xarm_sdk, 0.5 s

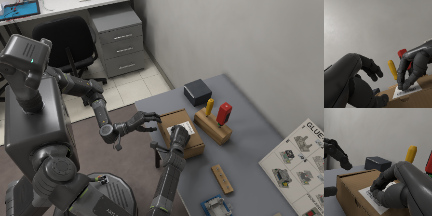R 495 -42 88, 8 67 -73, 75 44 49, 0, tips 15 50 122, 24 54 125, 9 56 127, -10 42 59, -22 41 54. L 429 6 120, 88 -19 -44, -47 -12 -88, 35, tips 15 -22 124, 24 -72 126, 6 -71 125, -10 -40 66, -21 -39 60. Base. Camera 193 -627 1033, 25 60 -76, 93 -38 1
right.set_servo_cartesian([494.9, -41.8, 88.2, 146.1, -27.9, 138.1])
right.set_gripper_position(0)
right.move_thumb(15.4, 49.7, 122.2)
right.move_index(24.3, 54.0, 125.4)
right.move_middle(9.2, 55.8, 127.3)
right.move_ring(-9.8, 42.1, 58.9)
right.move_little(-21.7, 40.8, 53.5)
left.set_servo_cartesian([428.8, 6.0, 119.8, -116.6, -11.4, -96.5])
left.set_gripper_position(309)
left.move_thumb(15.0, -21.7, 124.4)
left.move_index(23.9, -71.9, 125.5)
left.move_middle(6.4, -71.4, 125.3)
left.move_ring(-9.8, -40.3, 66.1)
left.move_little(-21.4, -39.0, 59.6)
base.move(0.0, 0.0, 0.0)

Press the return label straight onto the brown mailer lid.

right.set_servo_cartesian([491.6, -40.8, 80.8, 147.4, -28.3, 137.8])
right.move_thumb(15.4, 46.5, 123.1)
right.move_index(23.4, 52.6, 125.2)
right.move_middle(5.4, 49.0, 124.5)
right.move_ring(-9.8, 41.9, 58.2)
right.move_little(-21.0, 40.7, 53.3)
left.set_servo_cartesian([429.1, 6.1, 119.1, -116.6, -11.4, -96.5])
left.set_gripper_position(311)
left.move_thumb(14.9, -22.0, 124.4)
left.move_index(23.8, -71.4, 125.5)
left.move_middle(6.3, -71.4, 124.8)
left.move_ring(-9.8, -40.3, 65.8)
left.move_little(-21.4, -39.1, 60.0)
base.move(0.1, -0.1, 0.0)
